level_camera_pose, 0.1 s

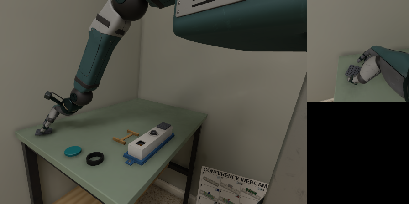R -431 302 595, -55 78 -29, -46 0 89, 36, tips 15 12 125, 15 82 125, 6 44 74. Base. Camera 1133, 2 26 96, 100 -8 0
R392576399445578471454500589036t500500500i500500500m500500500 B500500500

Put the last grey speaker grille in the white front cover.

R392577399444578472455500589036
